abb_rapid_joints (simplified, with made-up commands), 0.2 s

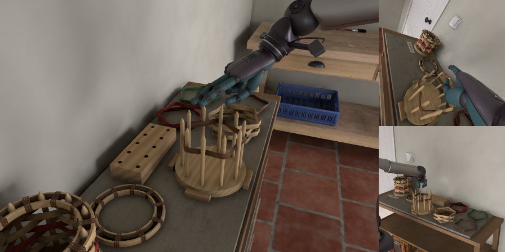R joints 3 4 -10 103 46 52 -76, 508 21 198, 10 8 -99, 75 64 13, 51, tips 25 82 94, 27 143 97, 4 153 102, -9 34 65, -19 35 60. Torso joints 580. Base. Camera 390 637 525, 31 -80 -52, -93 -36 1
MoveAbsJ [3.2,4.2,-10.3,103.3,46.1,52.5,-76.4], v10, fine, tool0;
g_MoveTo 51.2;
Set_thumb [25.3,82.0,93.5];
Set_index [27.0,143.1,96.7];
Set_middle [4.4,153.2,102.3];
Set_ring [-9.2,34.1,65.4];
Set_little [-19.2,34.8,59.9];
Set_torso [580.3];
Set_base [0.0,0.0,0.0];

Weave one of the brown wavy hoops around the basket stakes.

MoveAbsJ [-0.3,0.3,-8.3,107.7,40.2,40.1,-60.7], v100, fine, tool0;
Set_thumb [25.3,82.1,91.6];
Set_index [27.0,143.2,96.6];
Set_middle [4.5,153.2,102.4];
Set_ring [-9.6,33.6,64.8];
Set_little [-18.3,35.8,59.6];
Set_base [0.1,0.0,0.0];
